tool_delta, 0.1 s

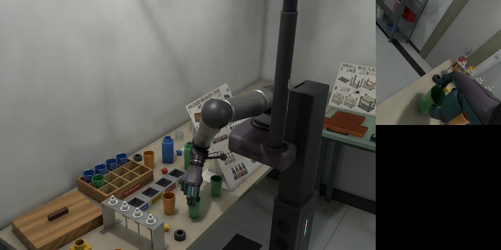R 22 949 1292, -6 98 -20, -29 -20 -93, 46, tips 15 15 124, 24 76 125, 6 76 125, -10 40 61, -21 40 55. Base. Camera 1026, 0 43 90, 100 0 0

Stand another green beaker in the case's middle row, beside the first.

R500500500500500500486t501516498i499492499m500493498r500501497l500500498 B500500500
